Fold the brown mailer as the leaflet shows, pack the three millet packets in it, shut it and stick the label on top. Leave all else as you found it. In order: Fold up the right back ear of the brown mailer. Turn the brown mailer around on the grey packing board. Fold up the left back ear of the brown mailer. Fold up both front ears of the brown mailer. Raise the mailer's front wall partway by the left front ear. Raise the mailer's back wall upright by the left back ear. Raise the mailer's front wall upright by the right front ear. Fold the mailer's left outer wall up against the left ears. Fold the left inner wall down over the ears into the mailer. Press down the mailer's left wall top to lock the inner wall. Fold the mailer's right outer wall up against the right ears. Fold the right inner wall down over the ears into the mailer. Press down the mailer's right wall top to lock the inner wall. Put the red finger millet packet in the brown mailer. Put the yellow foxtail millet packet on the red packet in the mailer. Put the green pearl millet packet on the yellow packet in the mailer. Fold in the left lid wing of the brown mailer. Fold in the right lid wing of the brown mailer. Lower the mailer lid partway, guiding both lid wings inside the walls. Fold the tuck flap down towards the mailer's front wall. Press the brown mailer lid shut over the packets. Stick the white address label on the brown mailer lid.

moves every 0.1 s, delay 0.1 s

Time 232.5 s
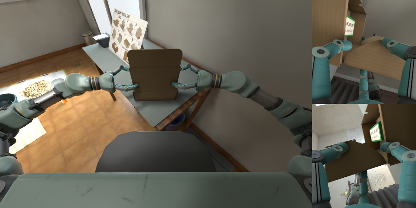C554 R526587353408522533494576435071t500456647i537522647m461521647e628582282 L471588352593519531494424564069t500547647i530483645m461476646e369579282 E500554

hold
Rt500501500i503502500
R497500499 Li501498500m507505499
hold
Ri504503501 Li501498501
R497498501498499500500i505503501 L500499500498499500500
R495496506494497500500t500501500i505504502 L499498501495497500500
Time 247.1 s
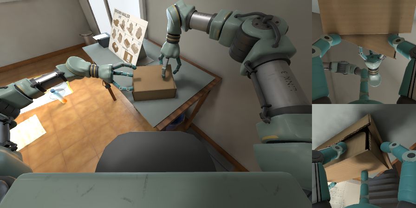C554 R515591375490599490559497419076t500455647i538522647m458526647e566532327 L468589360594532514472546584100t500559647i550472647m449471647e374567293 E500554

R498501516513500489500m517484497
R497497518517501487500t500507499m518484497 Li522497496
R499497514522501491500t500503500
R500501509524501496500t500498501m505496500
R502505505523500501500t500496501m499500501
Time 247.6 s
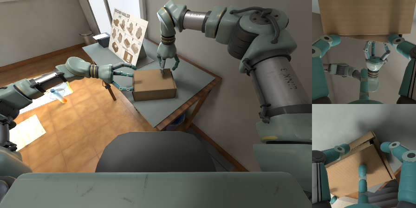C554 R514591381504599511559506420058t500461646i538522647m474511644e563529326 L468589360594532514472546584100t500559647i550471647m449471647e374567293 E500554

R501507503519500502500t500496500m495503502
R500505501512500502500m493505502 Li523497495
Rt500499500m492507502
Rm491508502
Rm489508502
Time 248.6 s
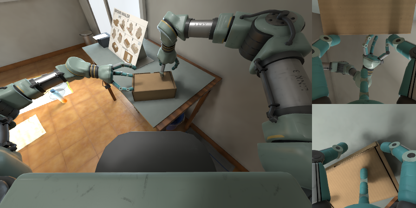C554 R514593383502595531559524423071t500457647i538522647m463521647e571529325 L468589360594532514472546584101t500559647i550471646m449471647e374567293 E500554

R503491499t500510500i491495500m508496500 L496496495t500490500i496505500m508504500
R507477499t500512500i490494500m510494500 L490485493t500488500i491506500m510505500
R522463502t500512500i489494500m511494500 L481468489i490506500m510505500
R540456503t500512500i489494500m511494500 L475453483t500495500i489505500m510506500
R548462503t500512500i489494500m511494500 L475452482t500491500i489505500m510506500
R543471503t500513500i489494500m511493500 L481460483t500489500i489505500m511506500
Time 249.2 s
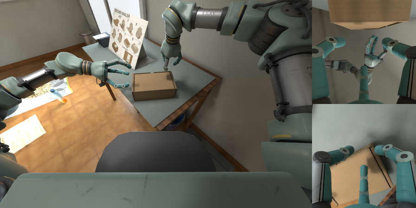C554 R520584384502595531559524423043t500472647i526515647m474515647e576523322 L462581357594533514472545585077t500547647i541477647m460477647e370562288 E500554

R528483502t500502499i497498499m503498499 L488475489t500488500i489506500m511506500
R514491501t500508496i490494495m511494495 L494488494t500488500i490506500m511507500
Rt500503500i495497500m505497500 Lt500488500i490506500m506504500
Rt500507498i492495497m508495497 Lt500495500i496503500m505503500
Rt500511495i487492492m514492492 Lt500496500i496503500m504502500
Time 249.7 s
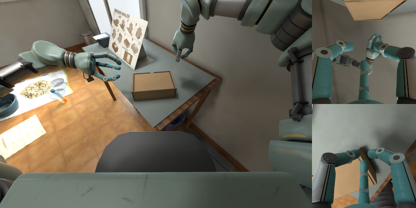C554 R531576385502595531559524423015t500485645i513508645m487508645e583520319 L456571353593533514472545585042t500529647i525485647m475486647e366558283 E500554

Rt500499501i501500501m500500501 Lt500497499i496502499m506503498
Rt500502500i497498499m504498499 Lt500499500i499500500m502501500
R501499499t500493504i507505505m493504505 Lt500499500i499500500
R502499499t500496502i504503503m495503503
L502498499m499500500
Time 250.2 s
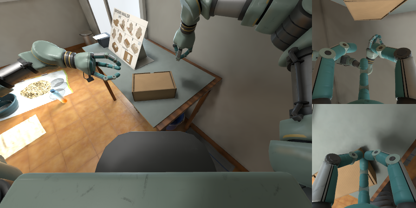C554 R531576385502595531559524423004t500488645i509505644m492504644e583520319 L456571353594533514472545585033t500525647i521488646m480488647e366558283 E500554

L502498499
hold
hold
R505496491500495502500t500505500i497498500m503498500 L488497506506499506500t500499500i499501500m502501500
R509493482500489504500t500505498i494496497m507496497 L473495514512498513500t500496499i495503498m506503498
R515488471500482506500t500503500i498499500m503498500 L456492523519497521500t500499500i499501500m501500500
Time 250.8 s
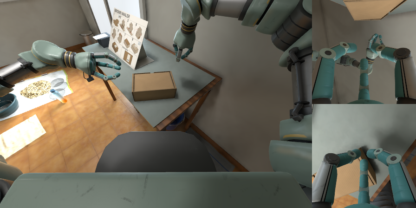C554 R532576385501595531560524424013t500485647i513507647m487507647e584520319 L456571353593534514471544585032t500524647i521488646m479488647e366557283 E500554

R518486464499478508500t500504498i494497497m506497497 L446491528523496526500
R520484460499475509500t500510495i488493493m512493492 L439491532525495530500
R520484460498474509500t500501499i499499499m502499499 L436491534526494531500
R520484460498474509500t500504498i495497497m506497497 L435491535526494531500
R520485460498474509500t500497502i502502502m498502502 L435491534526495531500
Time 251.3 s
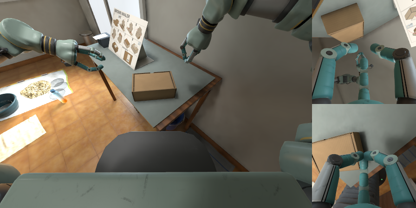C554 R538570370481594527578531445000t500492644i507503644m494503644e603521309 L432569366575557535458501591029t500523646i520489646m480489647e364549281 E500554

R520485460498474509500t500499500i499500500m500501500 L435491534526495531500
R520485460498474509500i499500500m501500500 L436492534527495531500e498491495
R519485460498474509500t500498501i502501501m498501501 L436493534527495531500
R519484460498474509500t500501500i498499499m502499499 L436492534527495531500
R519485460499474509500t500505499i494497497m506496497 L436493534527494530500
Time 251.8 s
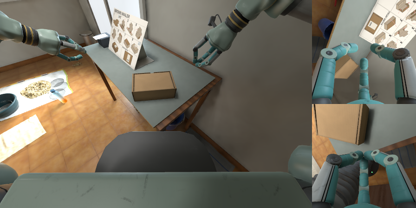C554 R545564353461591514588541477002t500490645i508504645m493504645e618525298 L403566382542564564463448577030t500523647i520489646m480488647e363545278 E500554

R519484460499474509500t500507497i491495495m509495495 L436494534527494530500
R519485460498474509500i493496496m507496496 L436494534527494530500
R518485461498475509500t500497502i503502502m497502502 L438494533526495530500
R515487468498479507500t500497502 L448495527522496525500
R511490475499484505500 L461497520517497519500
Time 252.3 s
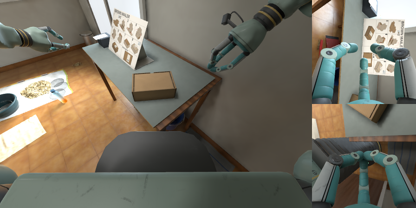C554 R553558336447585494584553509000t500491645i507503645m494503645e627529288 L374563399511546588491412547030t500523647i520489646m480488647e362548277 E500554

R507494485499490503500 L478498511511498511500
Rm499501500
L498498501
R501499499500500500500
hold
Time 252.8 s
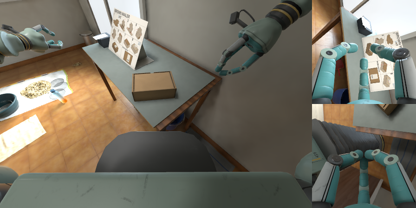C554 R556555329445582485579557521005t500489647i509505646m491505646e629530285 L364562404502532595506406532030t500523647i520489646m480488647e363551278 E500554

hold
B500503498
B501513493
B503526486
B504539479
